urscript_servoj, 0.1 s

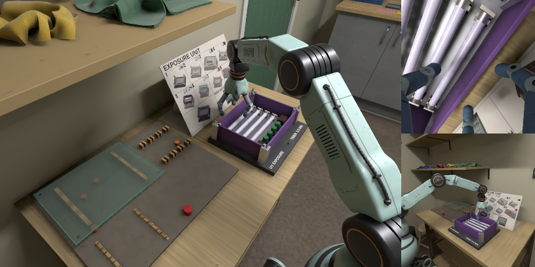R joints 34 42 61 6 69 -36, 508 -348 81, -1 -1 -100, 100 2 -1, 88, tips 0 -52 146, 44 26 146, -45 26 147. Torso joints 171. Base. Camera 116 413 690, 44 -61 -66, -80 -60 2
servoj([0.5893, 0.7264, 1.0594, 0.0977, 1.2053, -0.6350])
rq_move(97)
set_thumb([0.000, -0.052, 0.146])
set_index([0.044, 0.026, 0.146])
set_middle([-0.045, 0.026, 0.147])
set_torso([0.171])
set_base([0.000, 0.000, 0.0000])

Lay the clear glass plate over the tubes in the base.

rq_move(96)
set_index([0.045, 0.027, 0.146])
set_middle([-0.045, 0.026, 0.146])
